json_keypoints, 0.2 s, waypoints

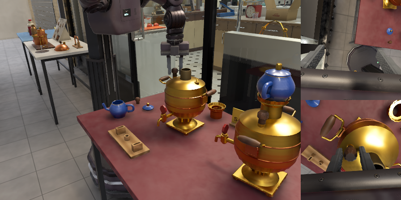R 515 -241 242, 0 0 -100, 91 40 0, 34. L 343 261 462, 33 -28 -90, -42 -90 12, 110. Base. Camera 932 -1118 540, -48 78 -40, 86 51 -4
{"right": {"points": [514.3, -241.2, 362.3, 489.9, -251.6, 242.1, 539.5, -229.7, 242.4]}, "left": {"points": [302.9, 294.6, 570.4, 315.5, 202.6, 470.5, 369.9, 319.6, 454.2]}, "base": [0.0, 0.0, 0.000]}

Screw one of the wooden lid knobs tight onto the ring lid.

{"right": {"points": [514.2, -241.2, 362.3, 505.3, -244.7, 242.3, 523.8, -236.6, 242.4]}, "left": {"points": [303.0, 294.7, 570.4, 315.6, 202.7, 470.4, 370.0, 319.6, 454.2]}, "base": [-0.1, -0.2, 0.000]}
